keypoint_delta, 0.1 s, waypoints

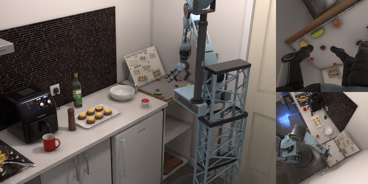R 377 1246 2972, -4 98 18, -97 0 -25, 56, tips 0 -41 176, 30 122 159, 0 38 178, -30 124 157. Camera 1354, 0 42 91, 100 0 0

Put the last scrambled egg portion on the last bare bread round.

R527505516500500506493500497t500500500i500503498m500500500r500499500
